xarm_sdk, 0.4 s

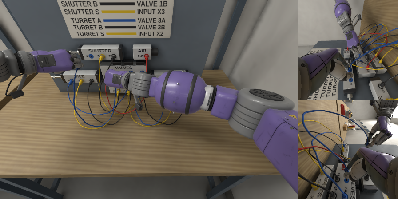R 645 141 170, 83 10 -55, 1 98 20, 1, tips 15 35 124, 16 59 126, 6 45 63, -10 43 56. L 615 271 261, 84 -10 -53, -2 98 -21, 1, tips 15 -36 125, 15 -60 126, 6 -45 64, -10 -42 58. Base. Head 0 45. Camera 164 0 528, 71 0 -70, 0 -100 0
right.set_servo_cartesian([644.7, 140.7, 170.4, 160.1, 54.2, 162.9])
right.set_gripper_position(13)
right.move_thumb(14.9, 35.1, 124.1)
right.move_index(15.6, 58.6, 126.2)
right.move_middle(6.4, 44.6, 63.5)
right.move_ring(-10.1, 42.6, 56.3)
left.set_servo_cartesian([615.2, 270.6, 260.8, -158.9, 55.0, -161.3])
left.set_gripper_position(7)
left.move_thumb(14.8, -36.4, 124.5)
left.move_index(15.4, -59.7, 126.4)
left.move_middle(6.5, -44.8, 64.5)
left.move_ring(-10.3, -42.5, 57.7)
base.move(0.0, 0.0, 0.0)
head.move(0.0, 44.7)

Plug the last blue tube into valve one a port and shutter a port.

right.set_servo_cartesian([676.4, 140.3, 167.9, 160.2, 54.3, 164.2])
right.set_gripper_position(5)
right.move_thumb(15.9, 42.4, 121.9)
right.move_index(16.5, 50.7, 123.9)
right.move_middle(6.4, 44.6, 64.0)
right.move_ring(-10.1, 42.6, 56.5)
left.set_servo_cartesian([619.8, 270.3, 261.1, -160.2, 54.3, -163.3])
left.set_gripper_position(0)
left.move_thumb(15.6, -44.8, 122.4)
left.move_index(16.4, -49.7, 123.4)
left.move_middle(6.4, -44.8, 63.9)
left.move_ring(-10.3, -42.4, 57.8)
base.move(0.0, 0.2, 0.0)
